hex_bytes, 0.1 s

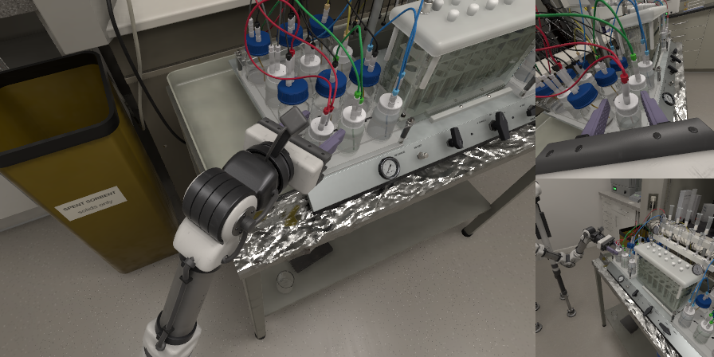R 77 377 350, 59 27 76, 79 1 -62, 54. Camera 1283, -1 83 56, 100 1 0

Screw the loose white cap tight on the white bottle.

7FF7FF7FF9C2801780829
